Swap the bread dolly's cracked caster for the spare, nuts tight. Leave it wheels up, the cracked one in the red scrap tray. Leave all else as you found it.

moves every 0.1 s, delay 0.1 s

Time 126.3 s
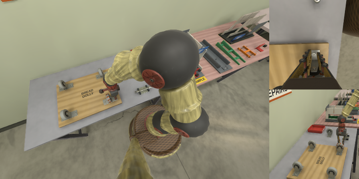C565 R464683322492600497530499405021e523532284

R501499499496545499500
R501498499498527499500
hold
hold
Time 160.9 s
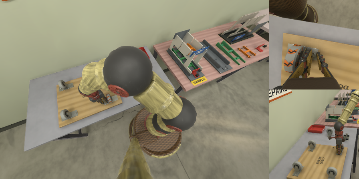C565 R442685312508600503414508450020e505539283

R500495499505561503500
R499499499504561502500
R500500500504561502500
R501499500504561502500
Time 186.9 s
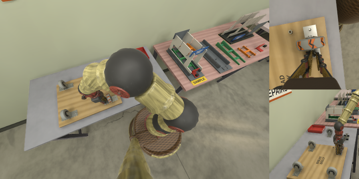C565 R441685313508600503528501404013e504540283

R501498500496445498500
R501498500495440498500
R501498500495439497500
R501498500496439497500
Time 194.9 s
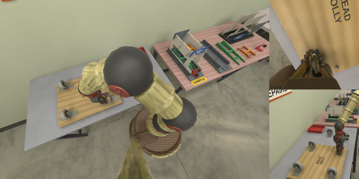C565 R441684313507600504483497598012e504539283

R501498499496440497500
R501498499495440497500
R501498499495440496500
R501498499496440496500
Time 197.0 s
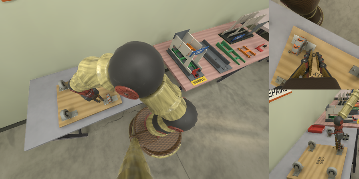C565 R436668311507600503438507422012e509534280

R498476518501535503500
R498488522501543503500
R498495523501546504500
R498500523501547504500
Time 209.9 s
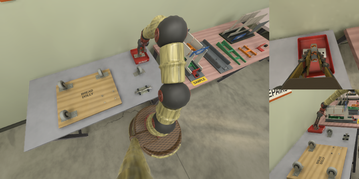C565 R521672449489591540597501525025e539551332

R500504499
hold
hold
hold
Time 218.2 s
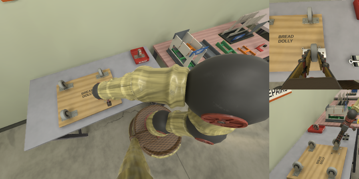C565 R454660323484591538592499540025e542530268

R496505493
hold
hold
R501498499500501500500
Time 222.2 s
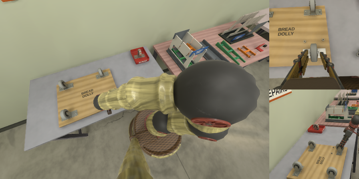C565 R454669314484591539592500539046e538533268

R505475490500499499500
R503476492499498497500
R494482500497493494500
R485491510494487490500
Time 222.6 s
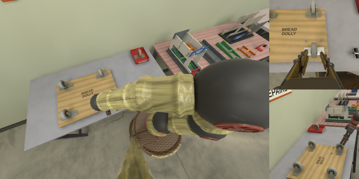C564 R454660311485591538591498542046e544531267

R477501519491481486500
R471507525489477484500
R469515528488474484500
R469521529487472485500
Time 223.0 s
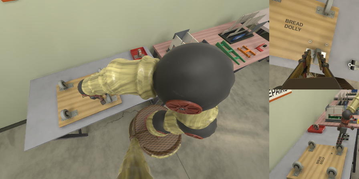C565 R444661319496598521574489566024e528529273

R474528525488476488500
R480533519490481492500
R490531510494488496500
R497524503
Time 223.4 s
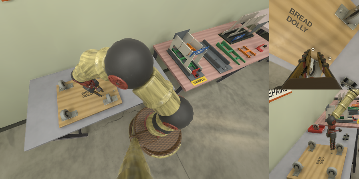C565 R434674328508600504548493587024e505538287

R501513499
hold
hold
hold
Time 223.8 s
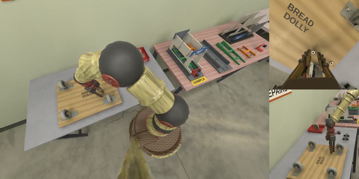C565 R433680328508600504547493588024e499541290

R501506499
R500512497
R500515497500499500500
R501512498
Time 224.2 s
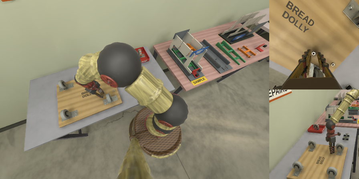C565 R433683328508600504547493588024e498543290

R502507499
hold
R501500500500500500476
hold
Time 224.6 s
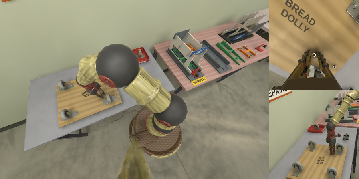C565 R433686328508600504546493589024e496544291

hold
hold
hold
R502500500500501500500
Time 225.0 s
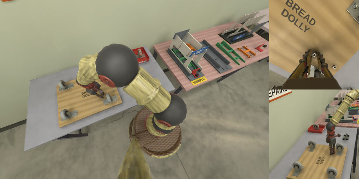C565 R433686328508600503545493589016e496544292

hold
hold
hold
hold
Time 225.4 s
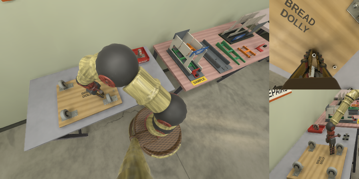C565 R433686328508600503546494588013e496544291

hold
hold
R502492498
R503483494
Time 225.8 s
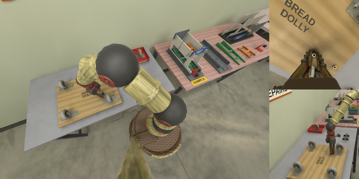C565 R433686328508600503546493588013e496544291

R505475483
R509473472
R512476467
R513482469
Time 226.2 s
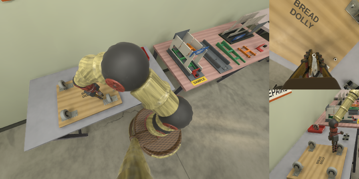C565 R435677320507600504546493588013e502539286

R513492479
R511499489
R507502496
hold
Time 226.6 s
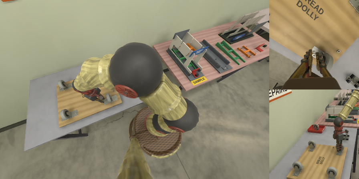C565 R440675313508600503546493588013e508536282

hold
hold
R503506499
R504514499
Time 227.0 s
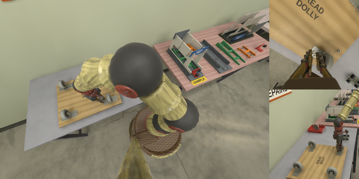C565 R440675313508600503546493588013e508536281

R504518500
R503515500
R503512500
R502508499
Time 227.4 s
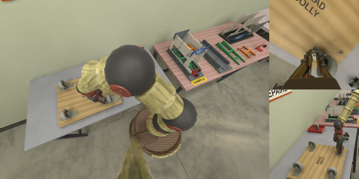C565 R441682313508600503546493588013e505538283

R501503499
R501500499501503501500
R501500499501519501500
R502500499503537502500
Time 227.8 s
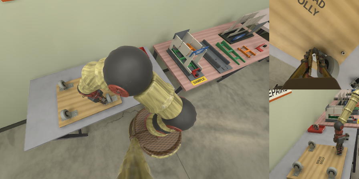C565 R441684313508600504550493586013e503539283

R502500499504551502500
R502501499505558502500
R502501499504561502500
R502501499505562502500
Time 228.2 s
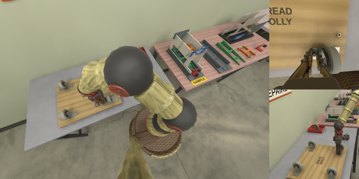C565 R441684313508600503595492530013e504539283

R502501499505562503500
R502501498505561503500
R501501498504561503500
R501501498504561503500
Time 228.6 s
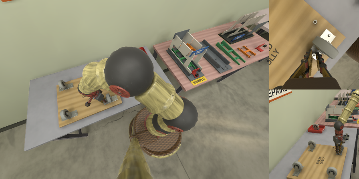C565 R441684313508600503584495446013e504539283

R501501498504557503500
R501501498504549502500
R501498498503530501500
R501495499
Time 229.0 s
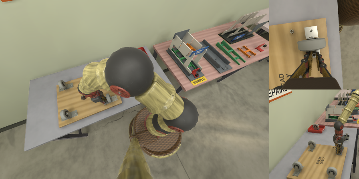C565 R441684312508600503525501403013e504540283

hold
R501494499
hold
hold
R501494499500500501510
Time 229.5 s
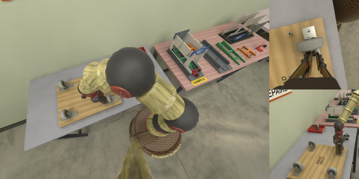C565 R442684312508600503521501402013e505539282

R501494499500500500508
hold
hold
hold
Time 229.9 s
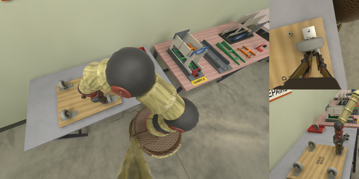C565 R442684312508600503521502402014e505539282

hold
hold
hold
R501498499500498500500
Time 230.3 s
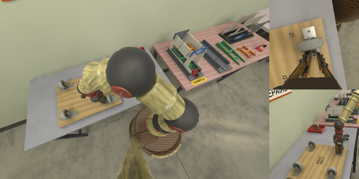C565 R441683313508600503521502402021e505539283

R501496499500493500500
R501494499499479500500
R501495499497459499500
R501497499496445498500
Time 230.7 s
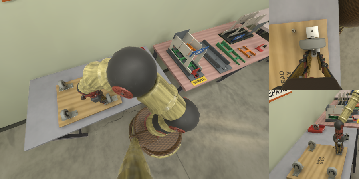C565 R441681312507600504541500409021e506539282

R501499500496440497500
R501499500496439497500
R502498499496439498500
R502498499496439498500
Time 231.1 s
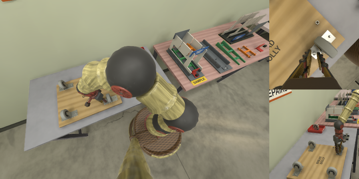C565 R441682313508600504596493472021e505538282

R502498499496439498500
R501498500496439497500
R501498500496439497500
R501498499495439498500
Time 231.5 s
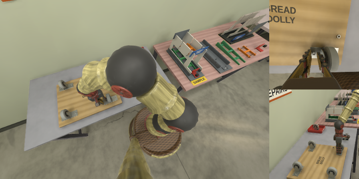C565 R441681313508600504582491556021e505538282

R501498499495439498500
R501498500496439498500
R502499500496439498500
R501499499496439498500
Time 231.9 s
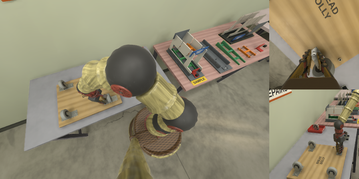C565 R441681313507600503509496600021e505538283

R500499499496439498500
R500498499496439498500
R501498499496439498500
R501498499496439498500
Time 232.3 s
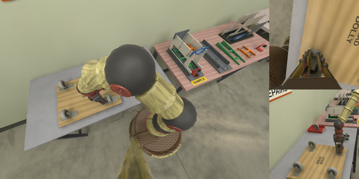C565 R441681312507600503429503570021e505538283

R501499499497439498500
R501499499497439498500
R502498500496439498500
R502497500496443498500
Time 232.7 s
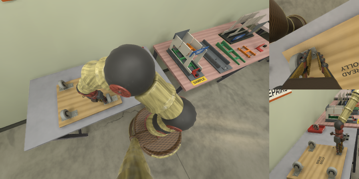C565 R441682312508600504401508490021e505537283

R502498500497450498500
R501499499498464499500
R501499498499483499500
R501498499
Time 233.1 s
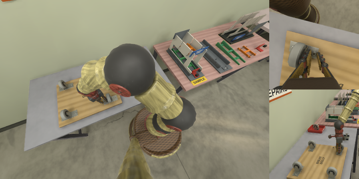C565 R441682312507600504426508434021e505537283

R501498499500500500500
hold
hold
R502504500500497500500
R503509500499495500479
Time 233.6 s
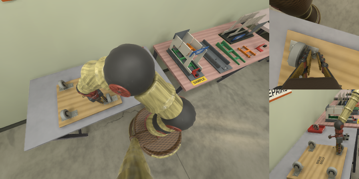C565 R441681312508600504426508433021e505537283

R503508500
hold
hold
hold
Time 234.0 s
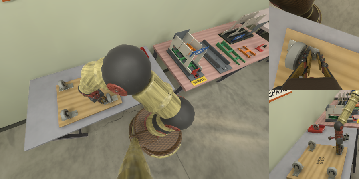C565 R441685312508600503429508430021e503538284

hold
hold
hold
hold
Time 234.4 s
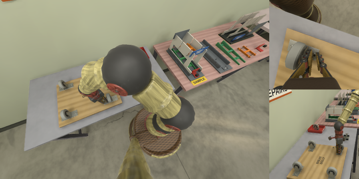C565 R441685313508600503429508430013e503538284

hold
R501498499500502500500
R501498500501514501500
R501498500502529501500
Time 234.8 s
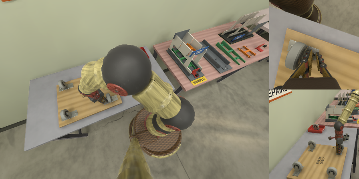C565 R441685313508600503428508431013e503538284

R501498500503544502500
R501498500505554502500
R501498500505559502500
R501498500505560502500
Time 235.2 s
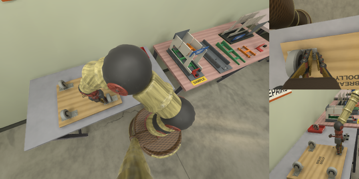C565 R441685313507600502402507481013e503538284

R501498500505560502500
R502498500505560502500
R502498500504560502500
R502498500504560502500
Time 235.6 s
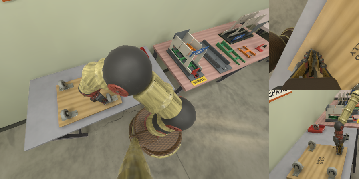C565 R441685313507600503422504562013e504539284

R502498499504560502500
R502498499505560502500
R502498499505560502500
R502498499505560502500
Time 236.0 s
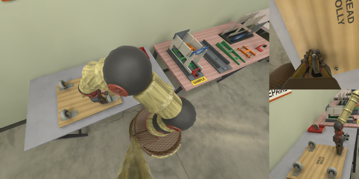C565 R441685313508600502497498600013e504539283

R502498499505560502500
R502498499505560502500
R502498499505560502500
R502498499505560502500
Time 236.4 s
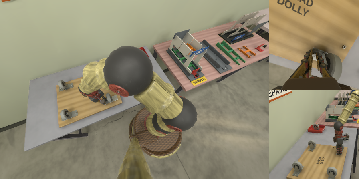C565 R441685313507600502574493567013e504539283

R501498499505560501500
R501498499505560501500
R501498499505560502500
R501498499505560502500
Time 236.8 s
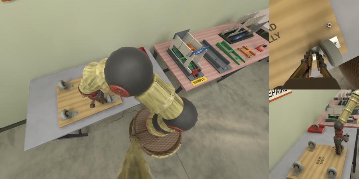C565 R441685313508600503599493487013e504539283

R501498499504560503500
R501498499504558503500
R501498499504550503500
R501498499504539502510
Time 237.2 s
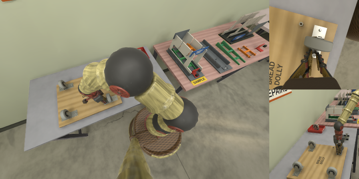C565 R441685312508600503555498417013e504540283

R501498499502523501508
hold
hold
hold
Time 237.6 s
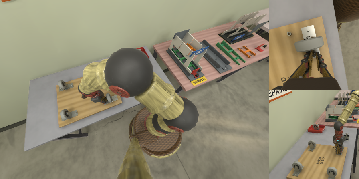C565 R441685312508600503521501402013e504540283

hold
hold
R502495500500495500500
R502491500500487500500
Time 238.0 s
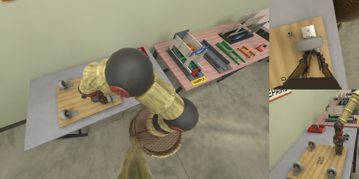C565 R441685313508600503521501402021e504540283

R501491499498469499500
R502495499497451498500
R501498499496442498500
R501499500496439498500
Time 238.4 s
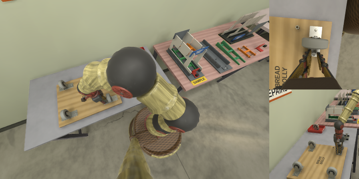C565 R441682313508600504559498419021e505539283

R501498500496439498500
R501498499496439498500
R501498499496439498500
R501499499496439497500
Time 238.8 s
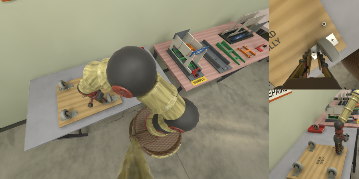C565 R441682313507600503600493494021e506538282

R501498500496439497500
R501498500496439498500
R502498500496439498500
R502498499496439498500
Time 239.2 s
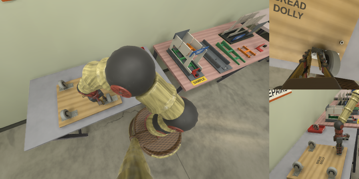C565 R441682313508600503568492573021e505538283

R501498499496439498500
R501499499496439498500
R501499499496439498500
R500498499496439497500
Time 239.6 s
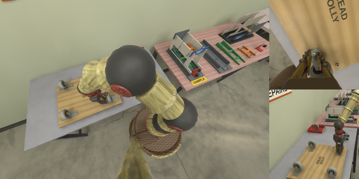C565 R441682313507600503487498599021e505538283

R500498499496439497500
R500499499496439498500
R501499499496440498500
R502498499496440498500
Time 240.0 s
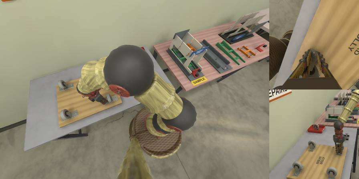C565 R441682312508600503415505553021e504538283

R503498499496439498500
R503498500496440498500
R502498500496446498500
R500498500497456499500
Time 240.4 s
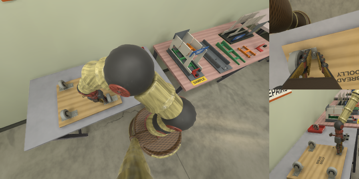C565 R441682312508600503405509470021e504538283

R500498499498473500500
R501498499
hold
hold
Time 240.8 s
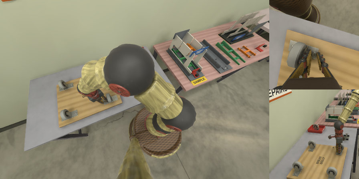C565 R441682312507600503426507433021e504538283

R502503500500497500500
R502507500500494499479
R502506499
hold
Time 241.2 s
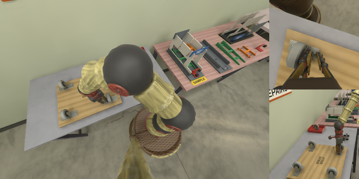C565 R441684313508600503429508430021e503538283

hold
hold
hold
hold
